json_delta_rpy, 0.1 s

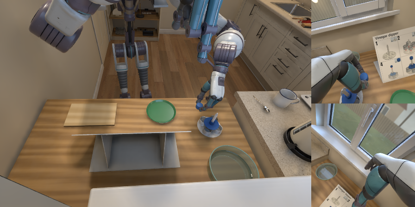R 766 5 601, 0 0 -100, 100 0 0, 83, tips 21 -14 152, 22 125 154, 9 55 93. L 665 211 199, -4 -33 -94, -99 11 0, 13, tips 22 -34 153, 23 -79 155, 9 -56 78. Base. Camera 1060 -165 761, -61 23 -76, 28 96 6

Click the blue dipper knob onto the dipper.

{"left": {"position": {"x": 5.3, "y": 22.4, "z": -3.0}, "rotation": {"roll": 0.0, "pitch": 0.0, "yaw": 0.2}, "grip": 0.00}}
